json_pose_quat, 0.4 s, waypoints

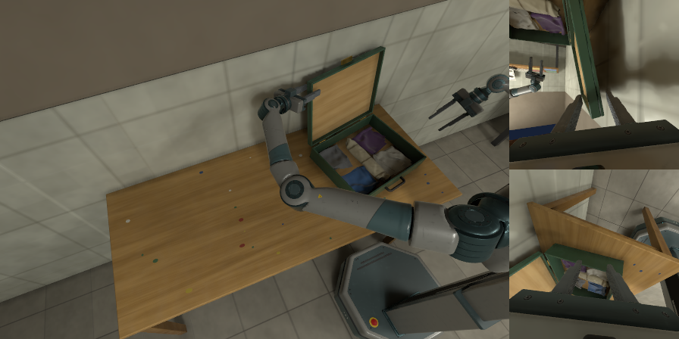R 553 -338 170, 14 55 -82, -97 -9 -23, 60. L 803 237 387, 35 -91 -24, 91 39 -16, 58. Base. Camera 60 772 1168, 51 -18 -84, -39 -92 -4
{"right": {"position": [0.553, -0.338, 0.170], "rotation": [0.269, -0.726, 0.619, 0.130], "gripper": 0.060}, "left": {"position": [0.803, 0.237, 0.387], "rotation": [0.478, 0.391, 0.683, -0.390], "gripper": 0.058}, "base": [0.000, 0.000, 0.000]}

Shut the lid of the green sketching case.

{"left": {"position": [0.805, 0.230, 0.388], "rotation": [0.479, 0.392, 0.683, -0.389], "gripper": 0.045}}
